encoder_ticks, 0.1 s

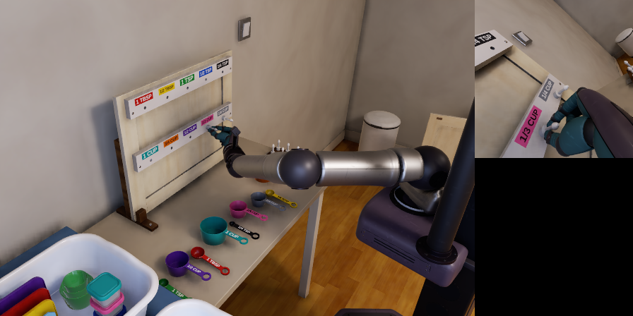R joints -57 83 -59 80 102 -31 68, 762 120 212, 99 13 0, 13 -99 0, 0, tips 15 37 124, 17 54 126, 7 45 63, -10 43 56, -22 42 50. Torso joints 650. Base. Camera -231 987 904, 60 -60 -52, -70 -71 1
1394,2995,1375,2955,3205,1692,2821,0,15,37,124,17,54,126,7,45,63,-10,43,56,-22,42,50,650,0,0,2048

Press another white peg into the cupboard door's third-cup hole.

1385,2995,1372,2970,3200,1695,2834,0,15,35,124,17,56,126,7,45,63,-10,43,56,-22,42,50,650,0,0,2048
